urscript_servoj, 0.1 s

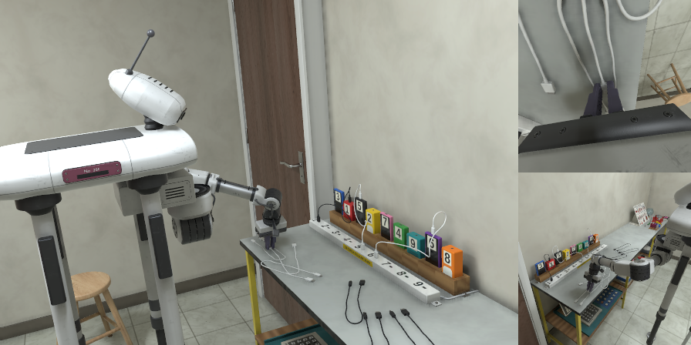R joints -90 101 107 117 -74 -79 59, 596 322 22, 0 35 -94, -100 -1 -1, 11. Torso joints 612. Base. Camera -58 -1470 822, 32 91 -26, 93 -36 -10
servoj([-1.5752, 1.7660, 1.8619, 2.0449, -1.2918, -1.3854, 1.0373])
rq_move(229)
set_torso([0.612])
set_base([0.000, 0.000, 0.0000])

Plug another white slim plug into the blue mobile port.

servoj([-1.5714, 1.7658, 1.8705, 2.0414, -1.2913, -1.3782, 1.0395])
rq_move(254)
set_base([0.000, 0.000, 0.0001])
